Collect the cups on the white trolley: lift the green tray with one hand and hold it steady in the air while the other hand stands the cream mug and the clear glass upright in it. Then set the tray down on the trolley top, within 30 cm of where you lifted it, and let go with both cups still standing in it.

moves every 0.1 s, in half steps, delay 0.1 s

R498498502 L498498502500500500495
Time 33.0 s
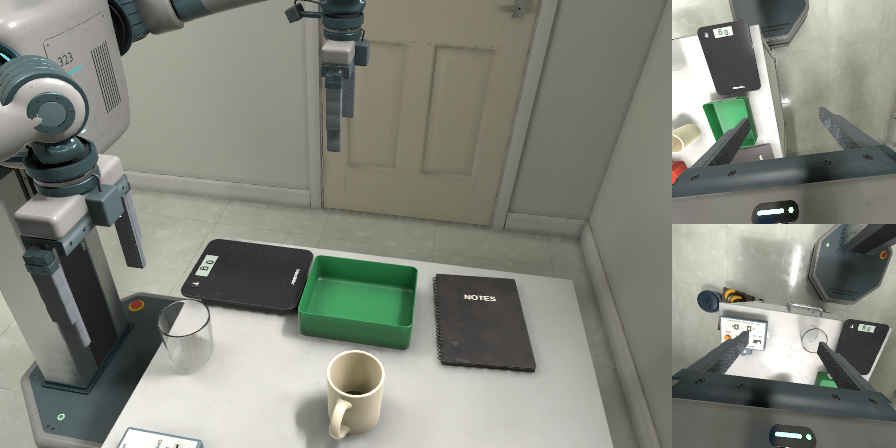C536 R432620370500600500517500599128e361568326 L504613474500600500517500599128e487558557

R510500501500498498500 L498504498500500496500
R526506501500494498497 L499514490497500490486
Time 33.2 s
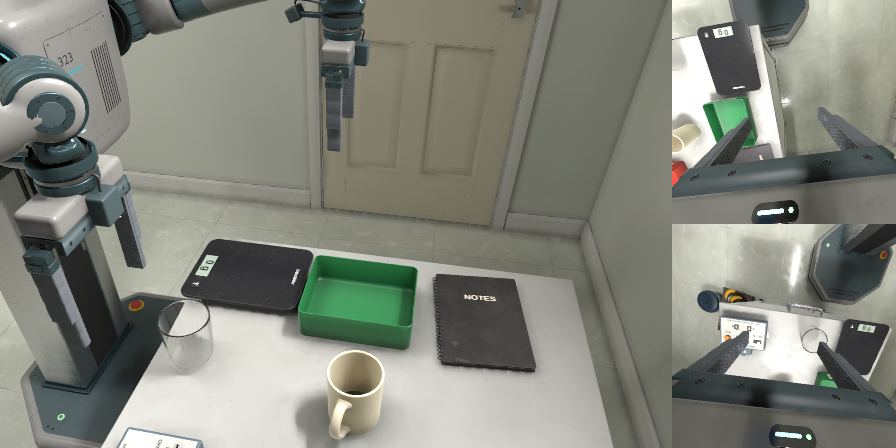C536 R432620370500600500517500599128e361568326 L504613474500600500517500599123e487558557

R560512499500488494500 L503530474497500480500
R596520499498482492500 L506546456494500468486
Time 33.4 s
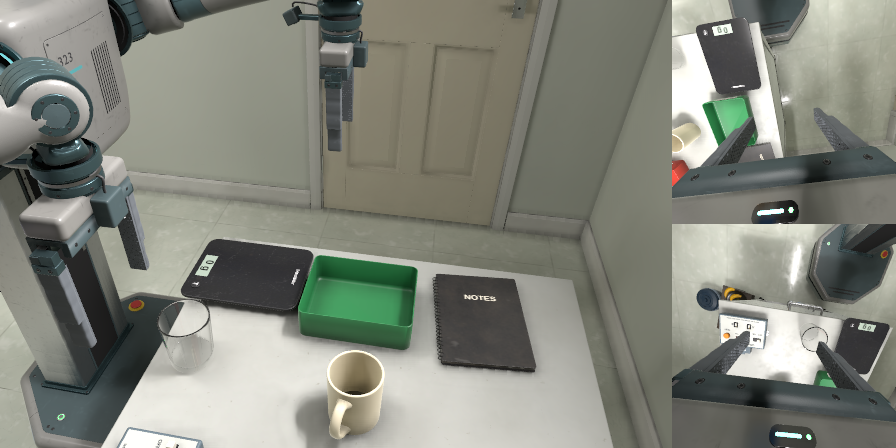C536 R435621370501600500515500599125e363567326 L504615473504600499517500599109e488558556

R626526497497478488500 L509558441492500458500
R644528496499474486496e593452517 L508564433491500450486
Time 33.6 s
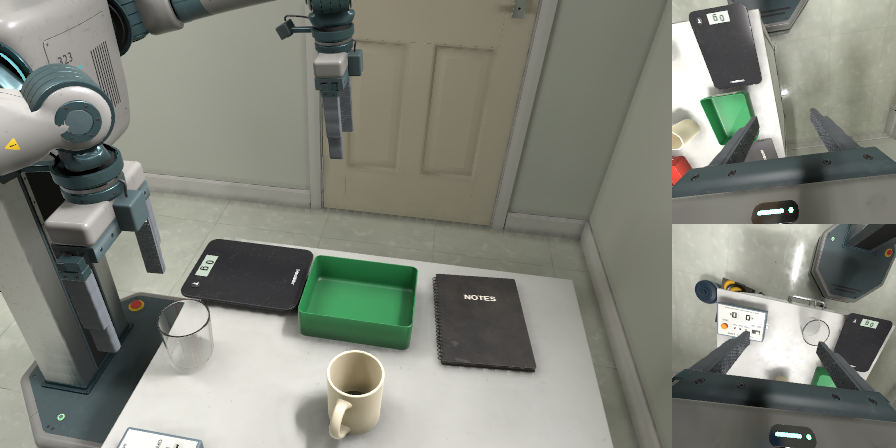C536 R444623369503600500509500600125e369563327 L505620468514599498517500599095e488559554

R650528496499472484500e595456521 L508566431491500448500
R654528495499472482500e598462525 L508564429491502448487
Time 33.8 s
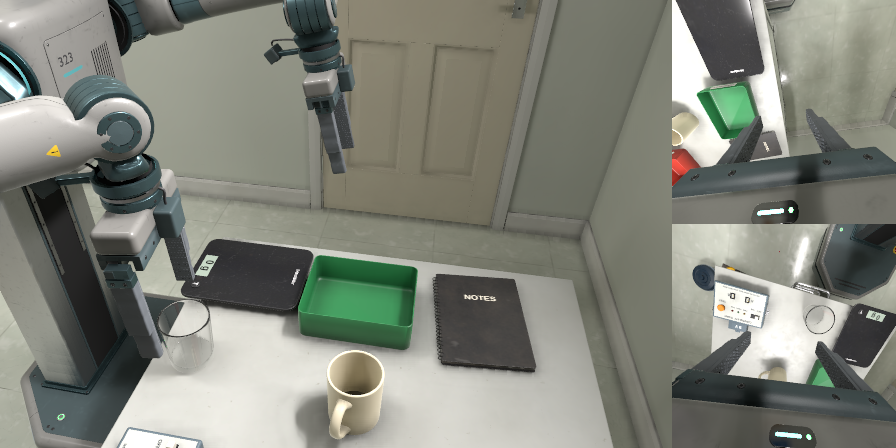C536 R456625369506600500502500600121e377559328 L506625463528596496516499599081e488560550

R652530496499472482500e600474527 L506564428489502449500
R652532498501472482496e600484529 L506564430489502449486
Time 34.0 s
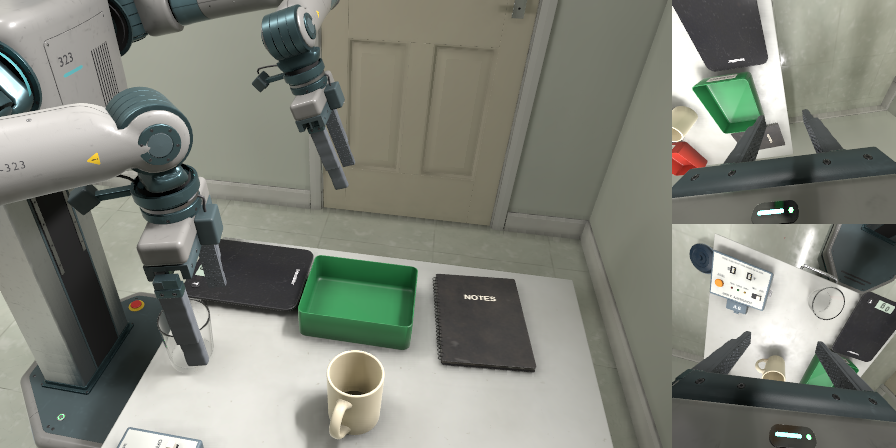C536 R468628368510599501494500600121e385557330 L507631457541591494517499599068e489562545

R652536498501472482500e600494531 L506568430489502449500
R650540498501472484500e604504534 L504570430489502451489
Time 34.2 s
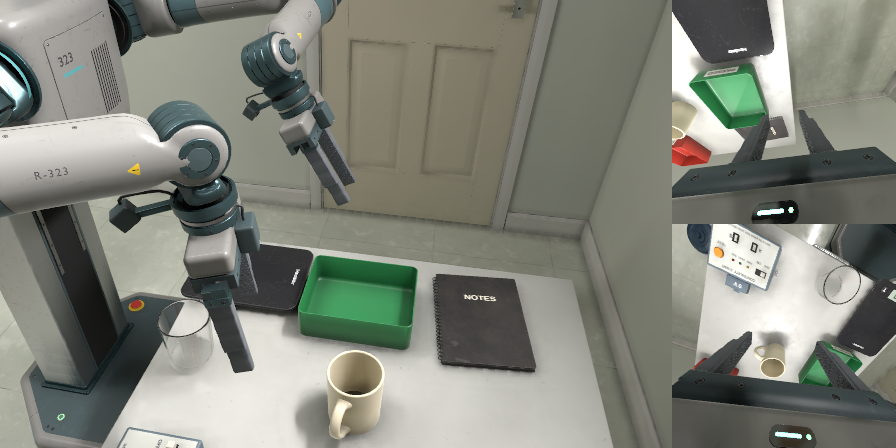C536 R480631368514599503486499599117e393555333 L507636451553584491517499599054e489565539

R644546496501474484500e600514535 L504574434489502453500
R636550496501474484500e596522535 L503572438491500454497
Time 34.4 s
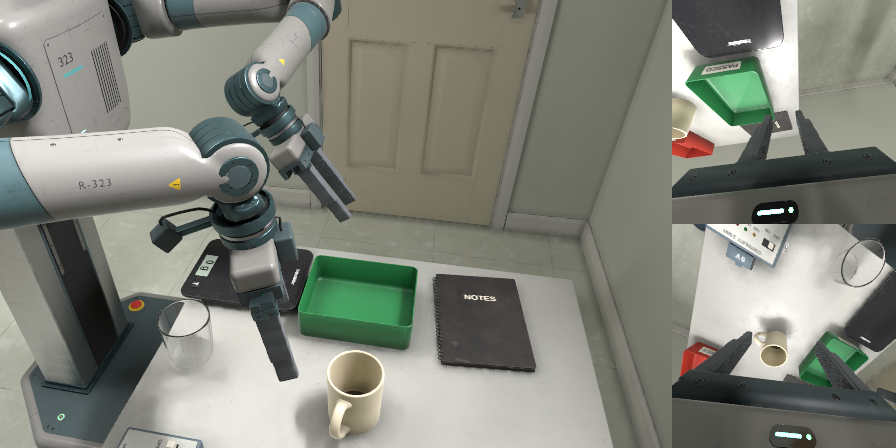C536 R492634367517598504479499598117e401556336 L508642446564576489517500599043e488570532

R612546498501480486500 L501564450492500462500
R582536501501484490497 L500548462494500470500
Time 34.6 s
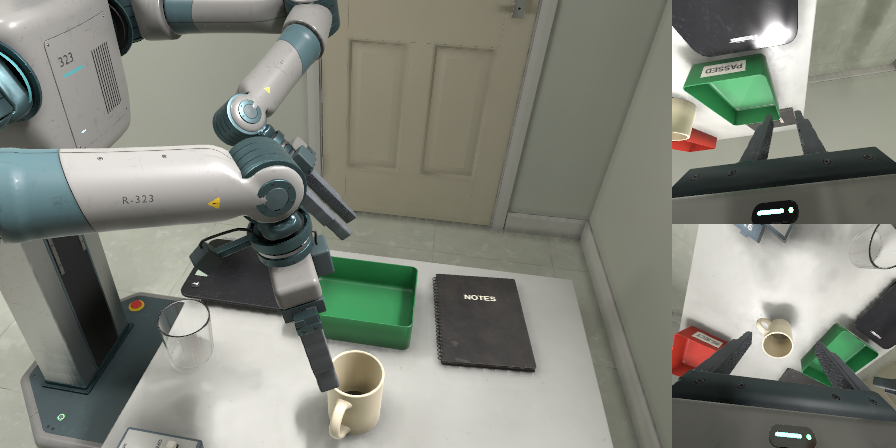C536 R502639367520598506472500596117e408558338 L508648441572568488517500599040e487575525

R550522501502490492497 L499530478
L497514490497502490500
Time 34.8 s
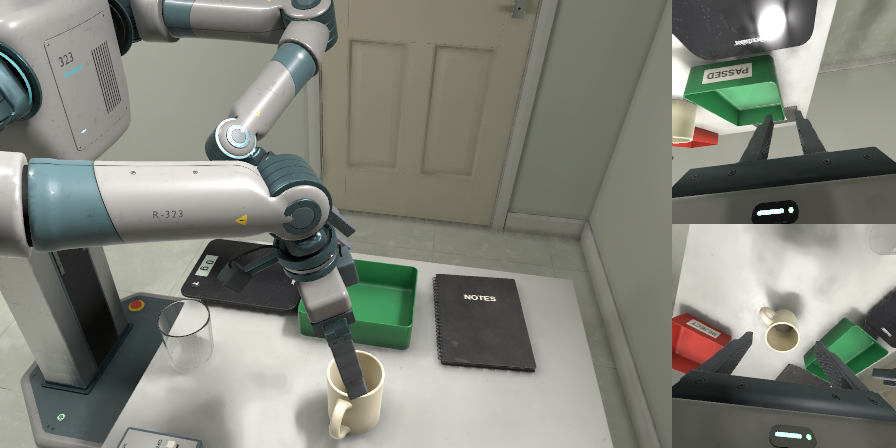C536 R507641367521597507469500595114e412559340 L508651438576563487517500599040e486579521

R510500501 L498504498
hold
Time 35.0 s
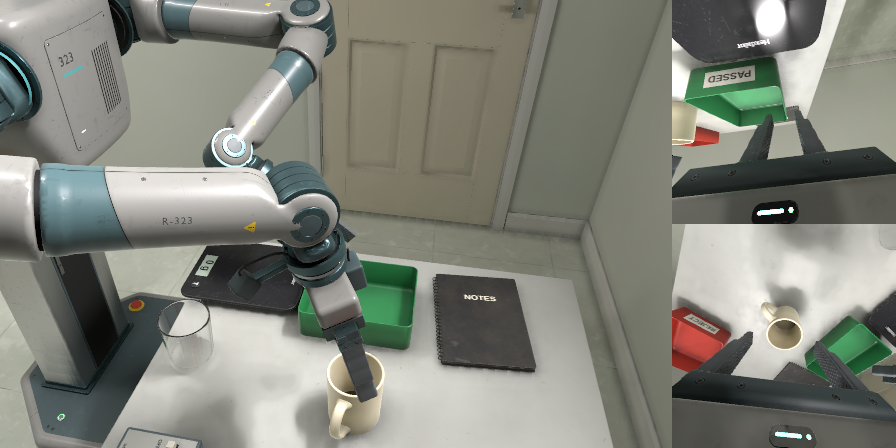C536 R509642367523597508468500595114e412560340 L508652438577562486518500598040e486580520

L498500504500500500500
hold
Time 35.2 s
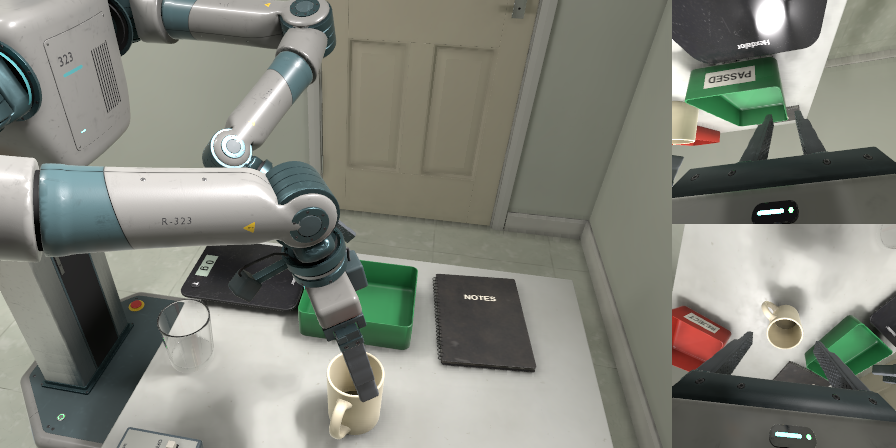C536 R509642367523597508468500595114e412560340 L508652438577562486518500598040e486580521

R498498502
hold
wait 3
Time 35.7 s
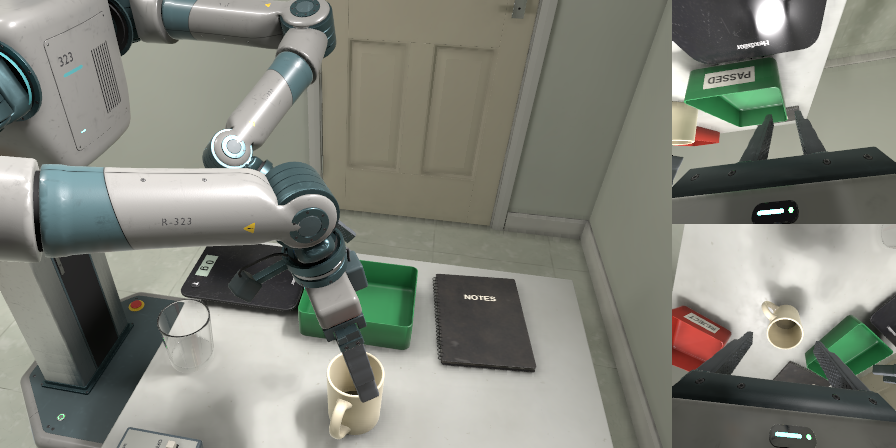C536 R509642367523597508468500595114e412560340 L508652438577562486518500598040e486580521

R496496504 L498496502
R496494504 L496496504
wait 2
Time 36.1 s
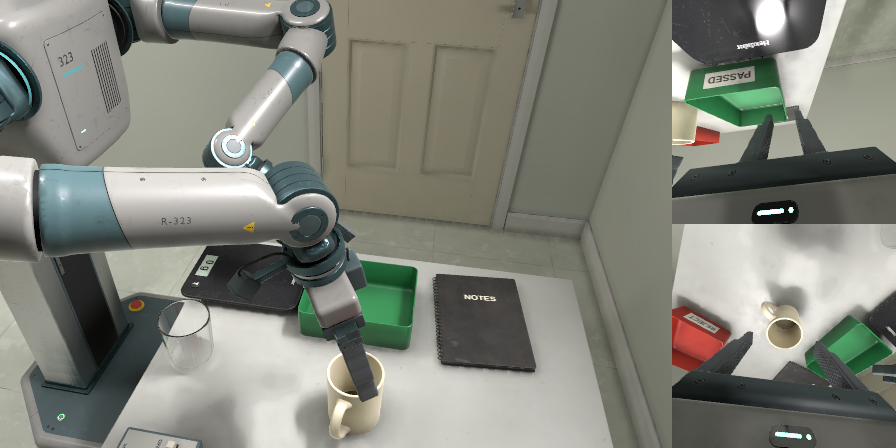C536 R508642367523597508468500595114e412560340 L508652438577562486518500598040e486580521

L498496502
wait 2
R498514504 L504516502500500500494
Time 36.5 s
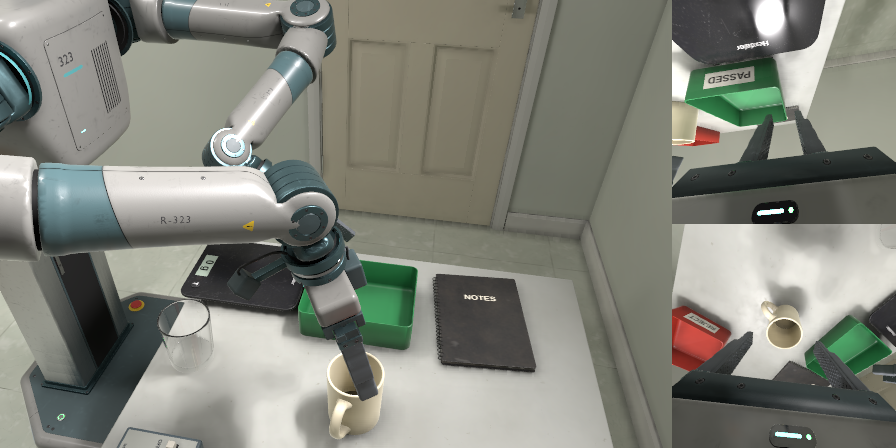C536 R508642367523597508468500595114e412560340 L508652438577562486518500598040e486580521

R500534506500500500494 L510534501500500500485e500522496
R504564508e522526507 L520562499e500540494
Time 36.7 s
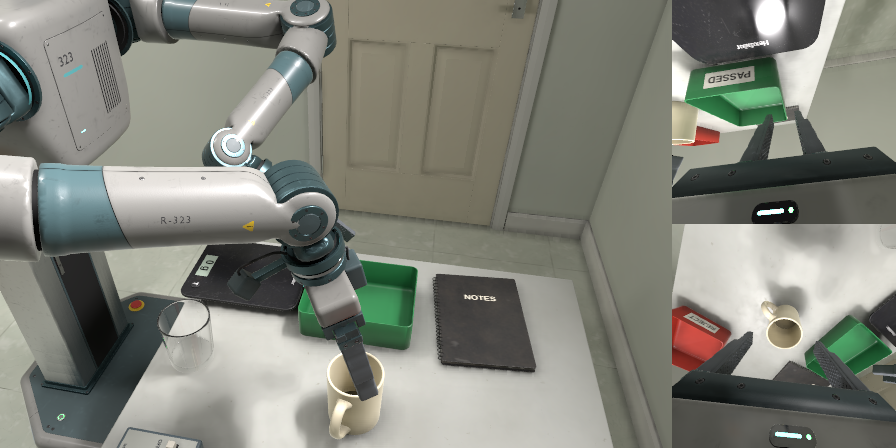C536 R508642367523597508468500595112e412561340 L508653438577562486518500598025e486581521

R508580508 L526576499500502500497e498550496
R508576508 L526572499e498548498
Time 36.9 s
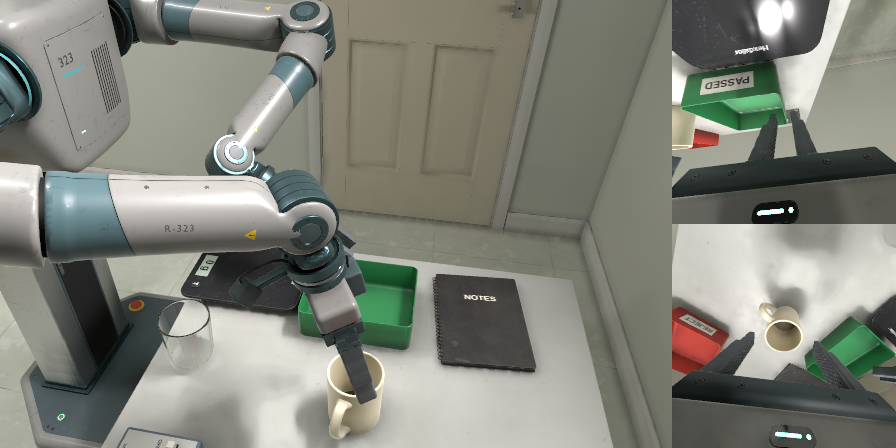C536 R509648367523597508468500595108e414563340 L510658438577562486518500598022e486584520

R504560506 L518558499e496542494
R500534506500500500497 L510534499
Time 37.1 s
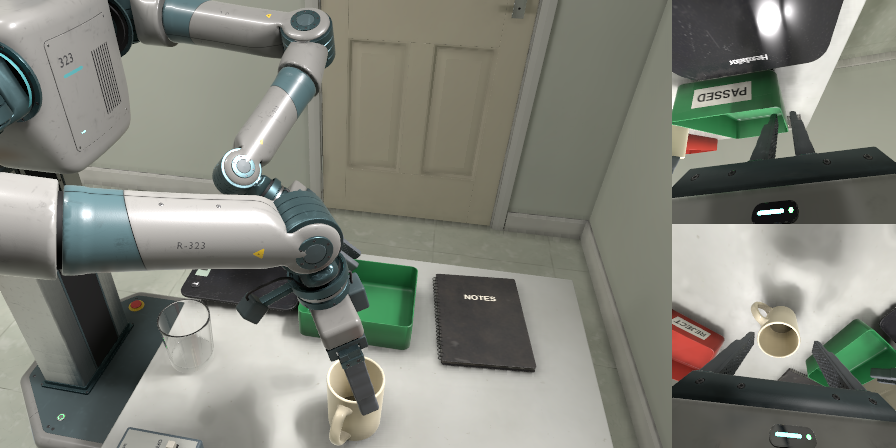C536 R510654368523597508468500595108e415565341 L512664437577562486518500598022e486588520

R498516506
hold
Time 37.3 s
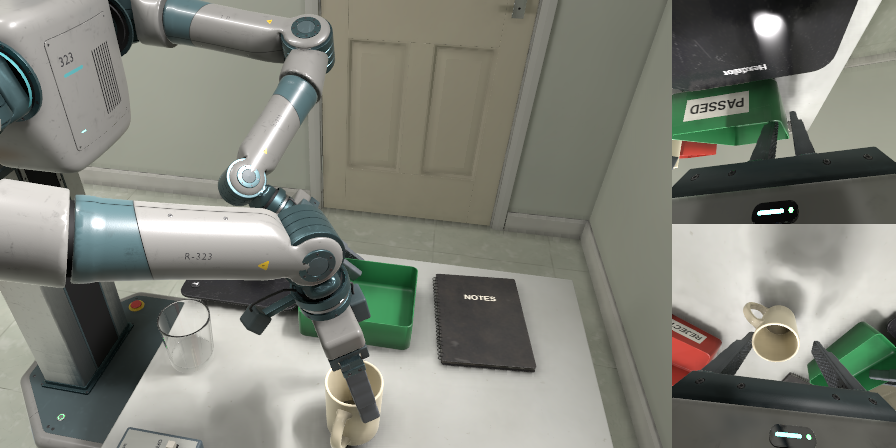C536 R510657368523597507468500595106e416565341 L513667437577562486518500598022e486589520

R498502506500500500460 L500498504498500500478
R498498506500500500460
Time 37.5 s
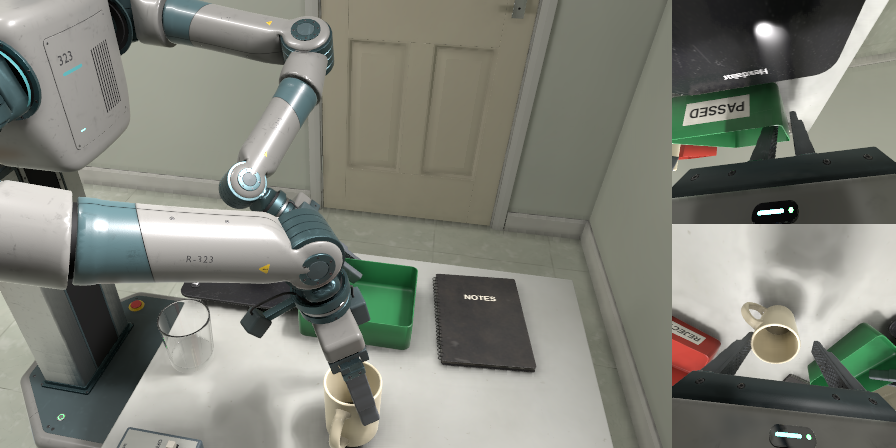C536 R510657367523597507468500595093e416565341 L513667437577562486518500598022e486589520

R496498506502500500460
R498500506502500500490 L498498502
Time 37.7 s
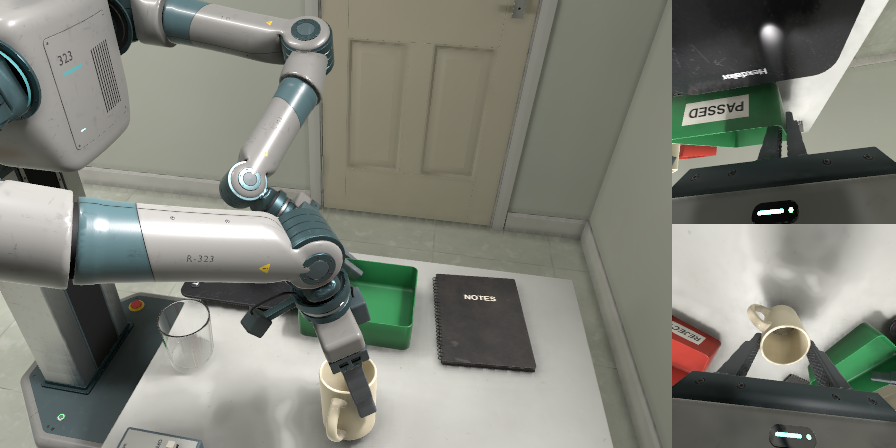C536 R510657368523597507468501595081e416565341 L513667437577562485518500598003e486589520

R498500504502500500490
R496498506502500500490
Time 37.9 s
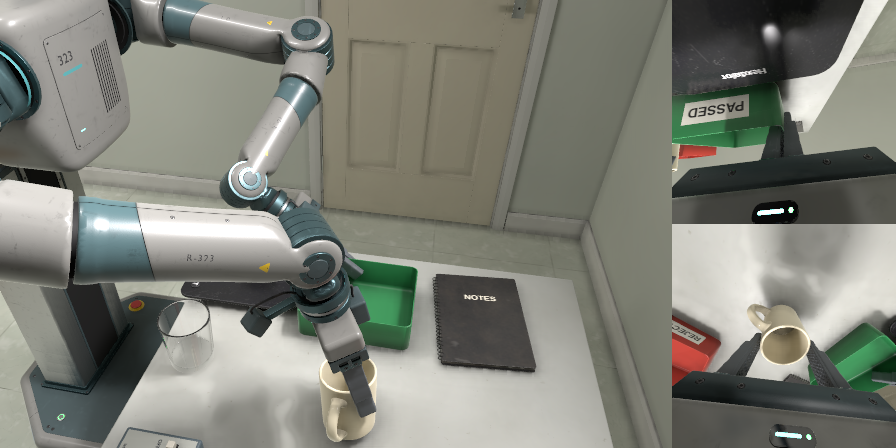C536 R510657368523597507468501595081e416565341 L513667437577562485518500598003e486589520

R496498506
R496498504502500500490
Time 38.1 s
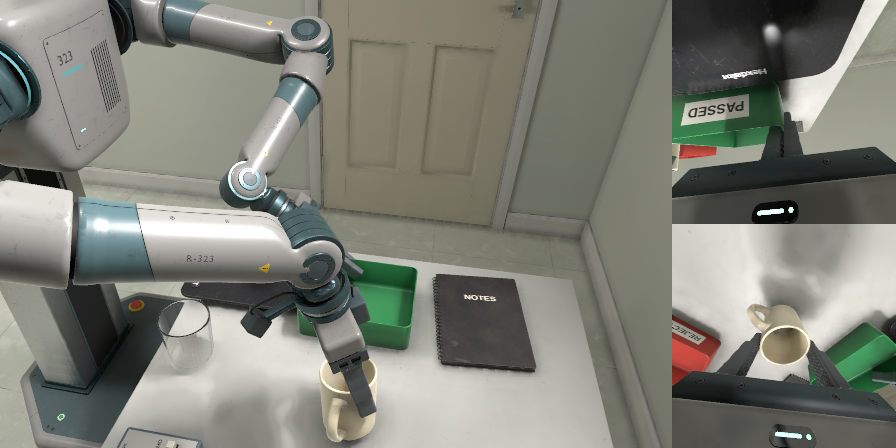C536 R510658368523597507468501595079e416566341 L513667437577562485518500598003e486589520

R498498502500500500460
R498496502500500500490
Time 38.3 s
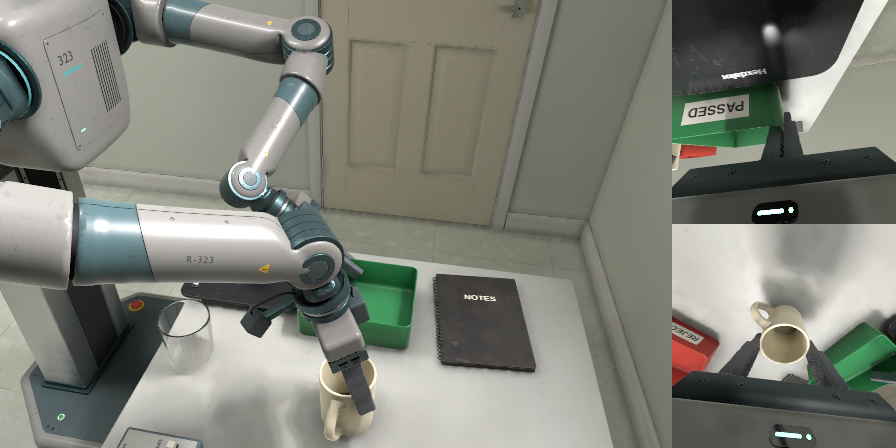C536 R510658368523597508468500595078e416566341 L513667437577562485518500598002e486589520

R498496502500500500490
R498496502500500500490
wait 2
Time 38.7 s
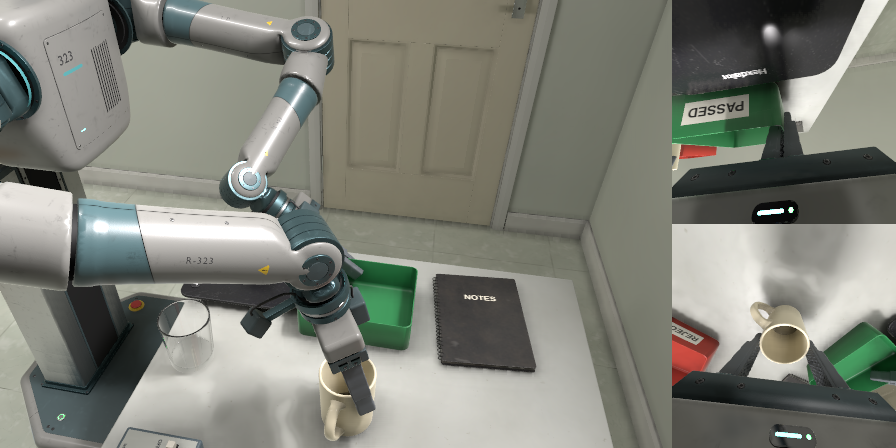C536 R510658368523597508468500595078e416566341 L513667437577562485518500598002e486589520

hold
R498484502 L498492502
R498468502 L498486502
R498436508 L498472504
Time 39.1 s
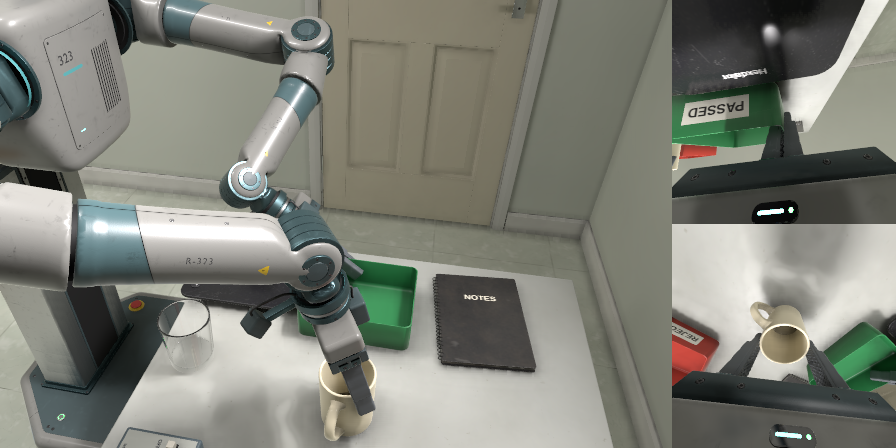C536 R510657368523597508468500595078e416565341 L513667437577562485518500598002e486589520

R497406514 L496460504
R495380526 L492448504500502498500e502468502
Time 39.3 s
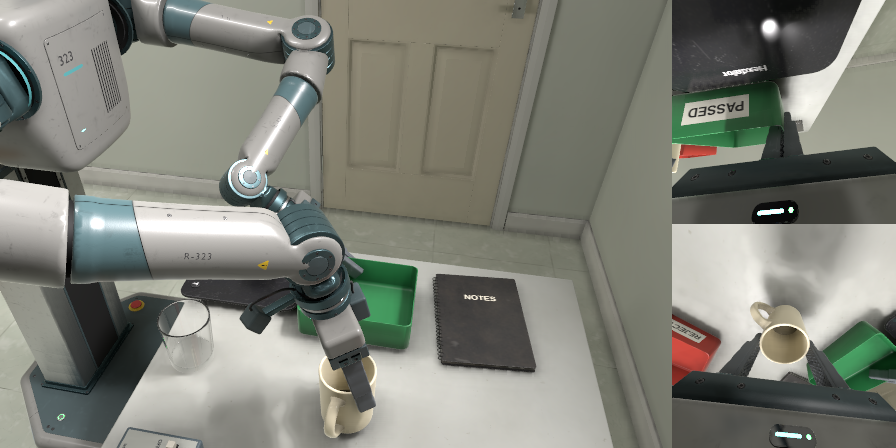C536 R510653368523597508468500595078e415563340 L513665437577562485518500598002e486588521

R494366540 L488442503500504498500e504458504
R493366558e505440520 L484440503500506498500
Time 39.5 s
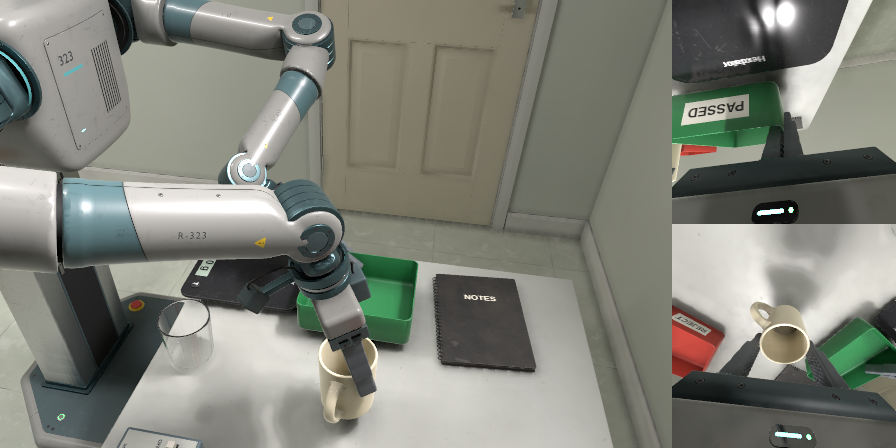C536 R510643370523597508468500595078e414559341 L513661437577562485519500598002e486584521

R492376575e514438527 L480442503500508500500
R491388593e520434533 L476444503500510500500
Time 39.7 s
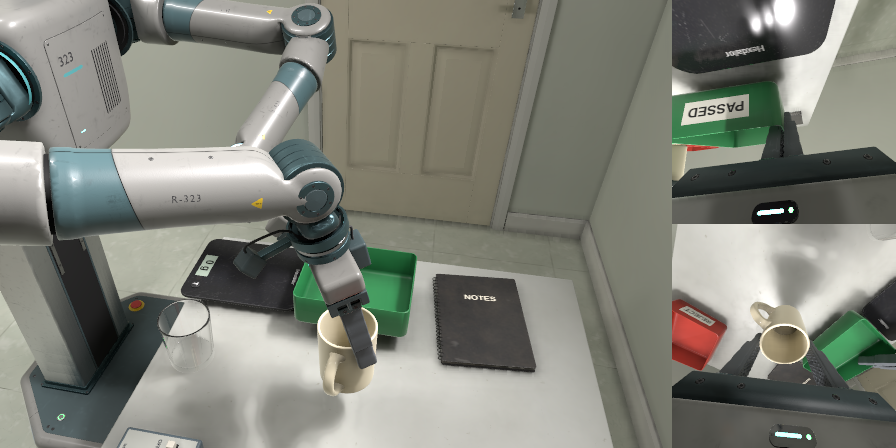C536 R509633374523597508468500595078e414554342 L512657438577562484521500598002e487580522

R490402609e526440537 L470450504500512500500
R489420621e532444542 L468456504500514500500
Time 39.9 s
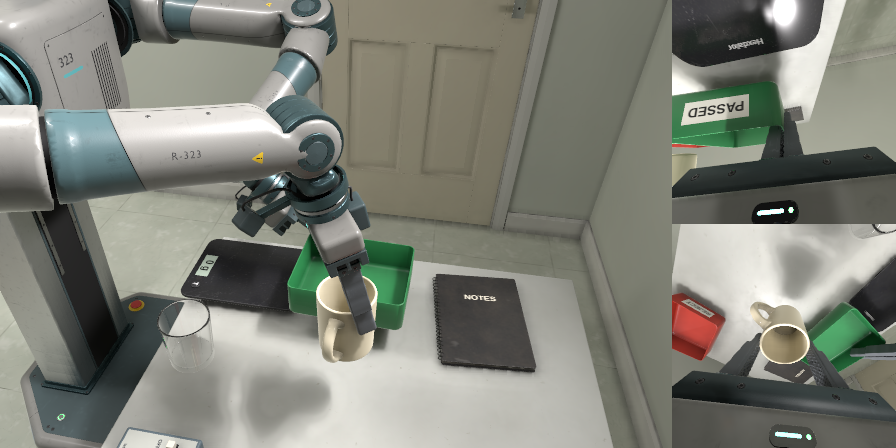C536 R509625382523597508468500595078e415549345 L510653438576562482523500597002e487577523

R487434629 L464462502500514500500
R485452635 L462468502500516500500
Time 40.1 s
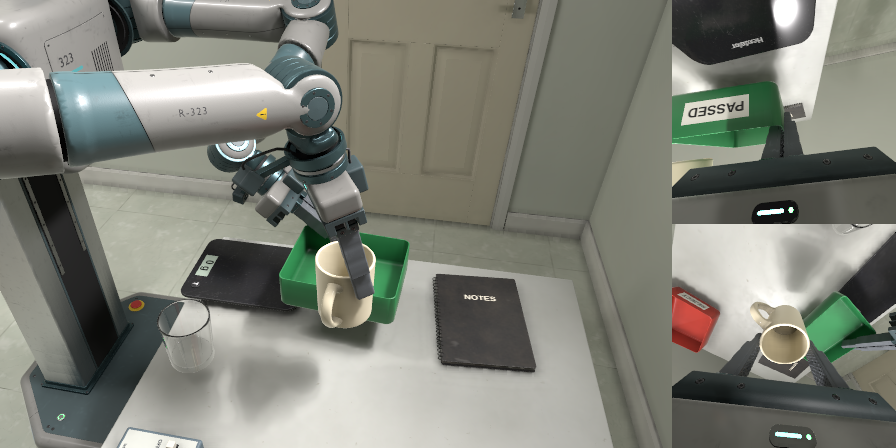C536 R508618391523597508468500595078e418544348 L507649438576562479527500596002e487575525

R486464637 L460472502498516500500
R487476627e549466555 L462478502498516500500
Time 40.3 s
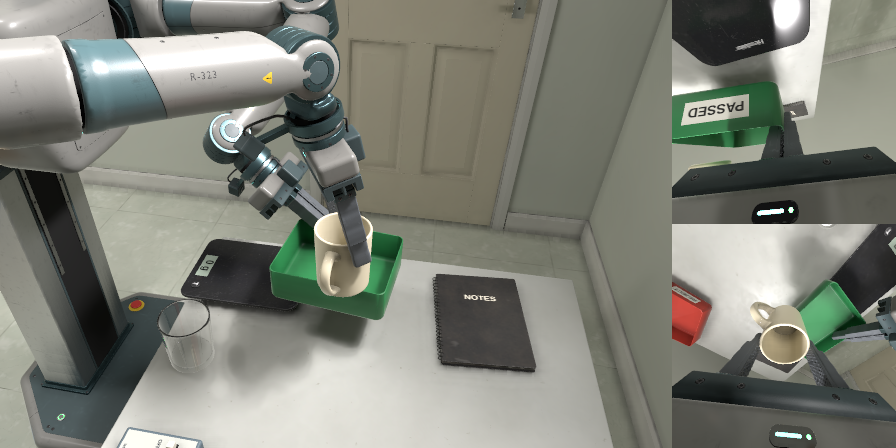C536 R508615401523597508468500595078e421541352 L505647438575562476531500595002e487573526

R490484613500500500500 L466484504498514500500
R491490585 L472488504500512500500
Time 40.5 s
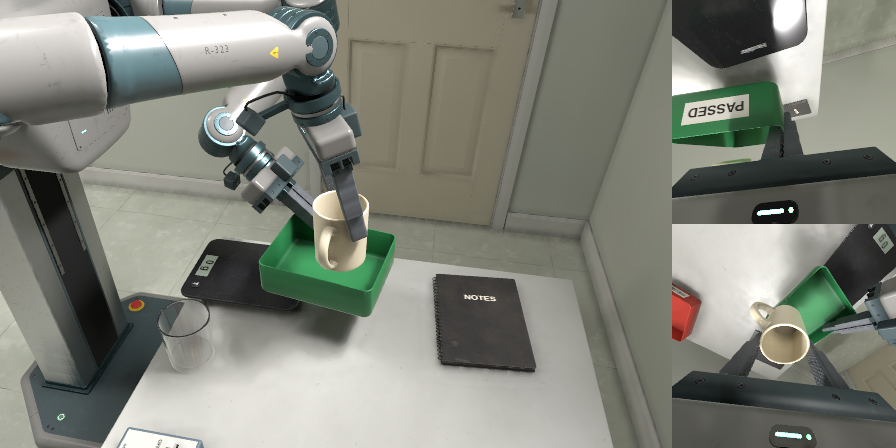C536 R507613412523597508468500595078e424538356 L502645438574562472535500594002e487572527

R493494558 L478492503
R496496532
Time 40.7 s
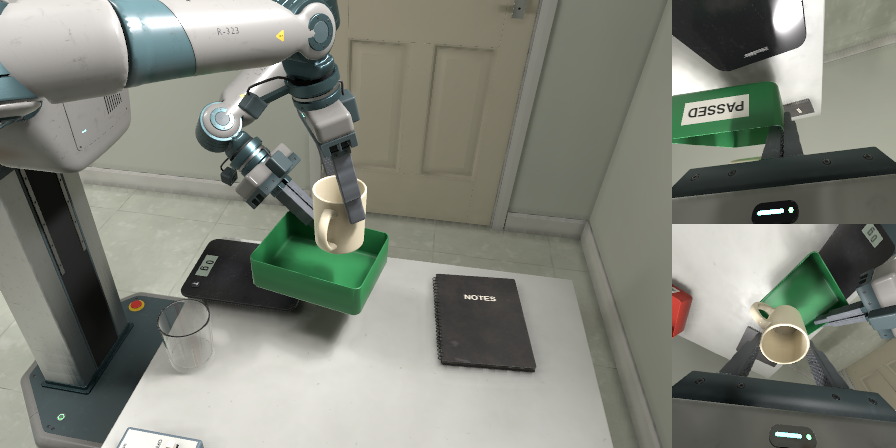C536 R506613418523597507469500595078e426537359 L500645438573562470538500592002e488572528

L492498500500502500500
hold
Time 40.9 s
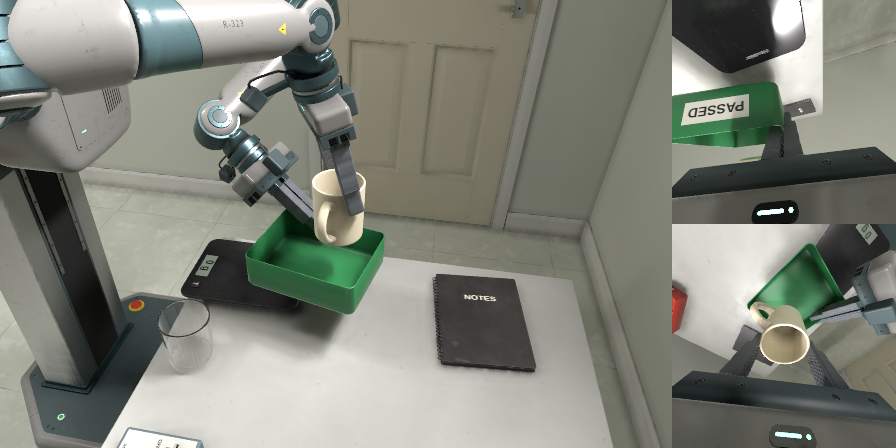C536 R506613421523597508468500595078e427537360 L499644438572562469539500592002e487571528

hold
hold
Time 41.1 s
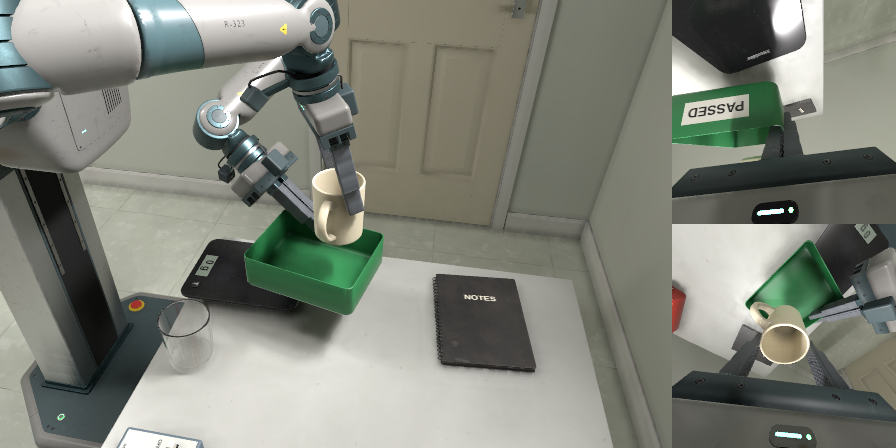C536 R506613421523597508468500595078e427537360 L499645438572562469540500592002e487572528

R500506506
R504520508
R507544510
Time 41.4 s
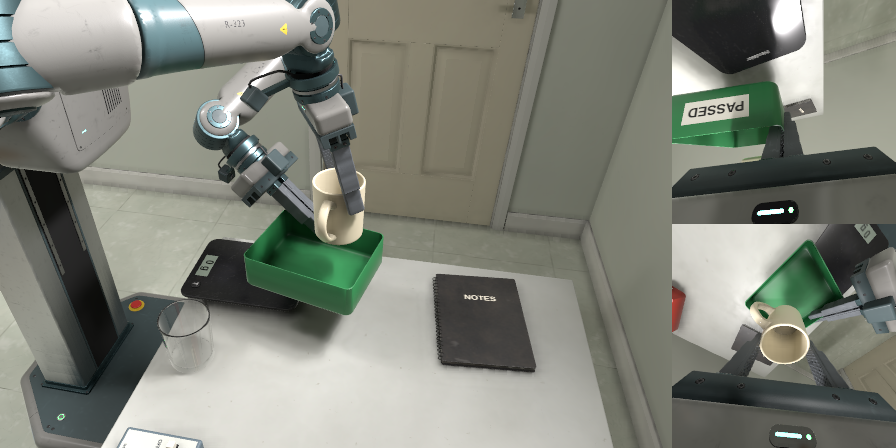C536 R506613421523597508468500595078e428537360 L499645438572562469540500592002e487572528

R507564510e524528507
R504576508e524532505
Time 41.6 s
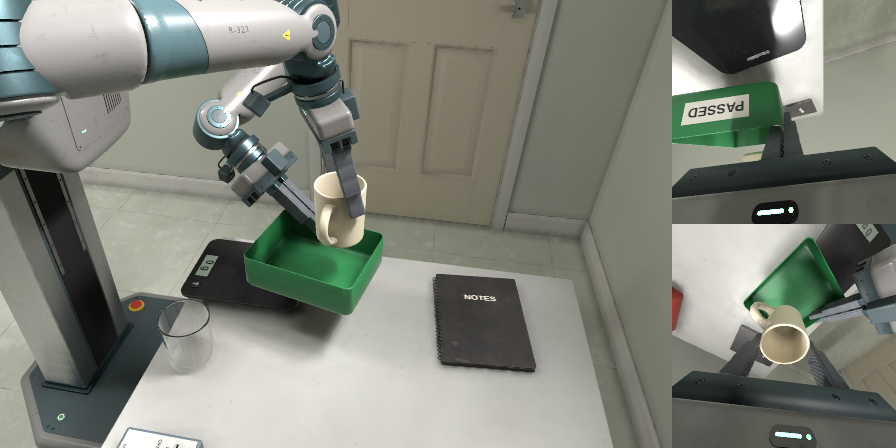C536 R507617422523597508468500595078e430540360 L499645438572562469540500592002e487572528

R500578506e524534505 L498496502
R498564504
